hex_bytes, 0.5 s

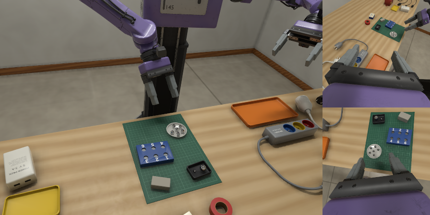R 49 436 587, 38 76 -53, -82 1 -58, 70. L 442 289 658, -58 56 -59, -67 8 73, 94. Camera 543, 5 63 77, 100 -9 0

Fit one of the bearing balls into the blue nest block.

7D37839EC7E37FC8134168018008017FF800800000
